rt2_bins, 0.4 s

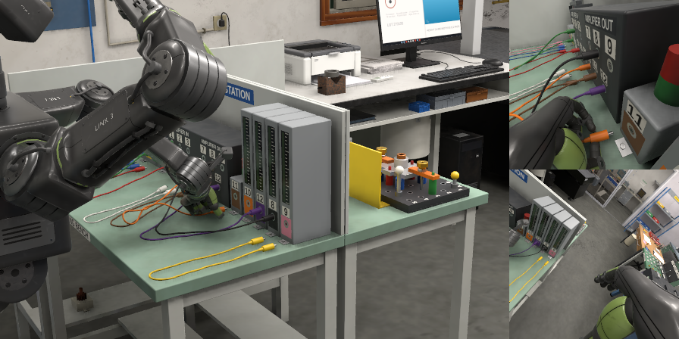R 302 -167 440, 0 0 -100, 100 0 0, 96, tips 15 -12 123, 21 106 124, 4 106 125, -13 107 122, -28 104 102. L 603 271 -2, 50 1 -86, -1 -100 -2, 9, tips 15 -30 106, 19 -61 108, 7 -45 62, -10 -43 55, -22 -42 51. Base. Camera -263 -1325 710, 50 81 -31, 85 -53 -3

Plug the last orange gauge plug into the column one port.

0 128 128 128 128 128 128 0 128 128 128 128 128 128 128 128 128 128 128 128 128 128 128 130 126 128 128 128 128 254 130 124 128 128 133 128 128 130 138 128 129 137 128 130 135 128 128 128
